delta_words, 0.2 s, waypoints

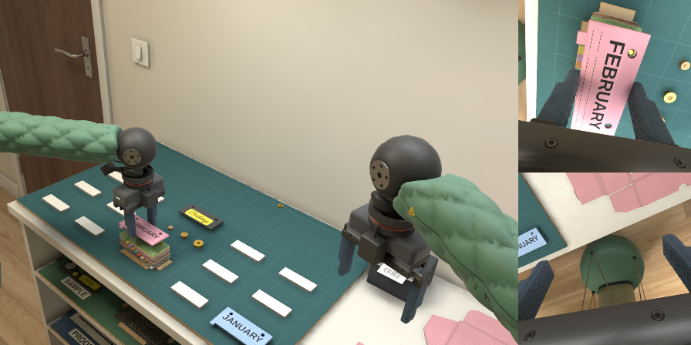R 207 515 543, 0 100 0, 64 0 -77, 110. L -229 714 925, 0 100 0, 62 0 78, 49. Camera 1606, 3 51 86, 100 -6 0

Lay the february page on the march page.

R right 0 tipaway 0 L down 14 tipaway 0 close 5
